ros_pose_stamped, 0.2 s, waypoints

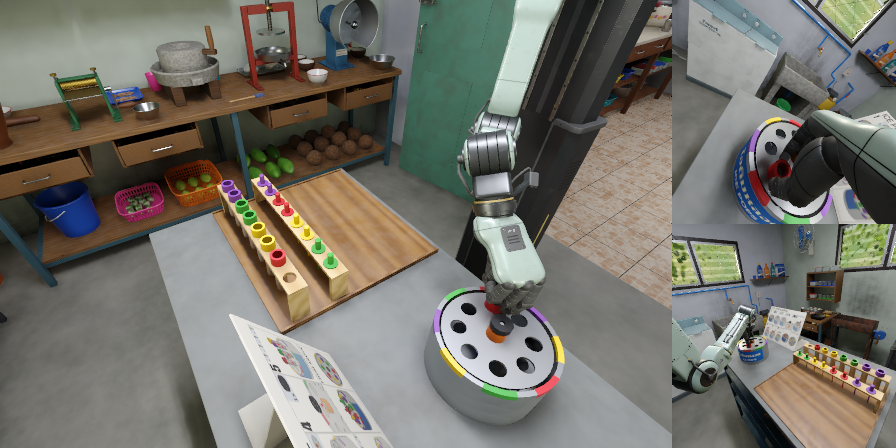R 410 377 142, 0 -1 -100, 20 98 -1, 16, tips 20 31 148, 21 78 150, 8 54 76, -13 51 67. Camera 840 594 648, -32 -69 -65, -90 43 0
pose: {position: {x: 0.4103, y: 0.3773, z: 0.1423}, orientation: {x: -0.101, y: -0.995, z: 0.003, w: 0.000}}
gripper: {position: 0.0159}
thumb: {thumb_x: 0.0203, thumb_y: 0.0308, thumb_z: 0.1484}
index: {index_x: 0.0206, index_y: 0.0778, index_z: 0.1498}
middle: {middle_x: 0.0080, middle_y: 0.0539, middle_z: 0.0755}
ring: {ring_x: -0.0133, ring_y: 0.0514, ring_z: 0.0674}

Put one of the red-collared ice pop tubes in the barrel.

pose: {position: {x: 0.4103, y: 0.3774, z: 0.1422}, orientation: {x: -0.105, y: -0.994, z: 0.003, w: 0.000}}
gripper: {position: 0.0011}
thumb: {thumb_x: 0.0213, thumb_y: 0.0388, thumb_z: 0.1474}
index: {index_x: 0.0216, index_y: 0.0707, index_z: 0.1488}
middle: {middle_x: 0.0079, middle_y: 0.0538, middle_z: 0.0759}
ring: {ring_x: -0.0133, ring_y: 0.0508, ring_z: 0.0676}
